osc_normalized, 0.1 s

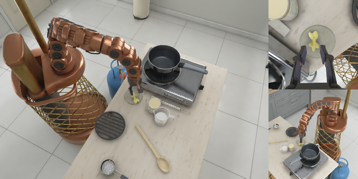R 441 -403 86, 1 -9 -100, -100 -4 0, 37. Camera 223 -995 1085, 18 51 -84, 94 -33 0

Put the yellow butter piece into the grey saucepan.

[-0.002, -0.006, -0.071, 0.023, 0.000, -0.003, 0.24]
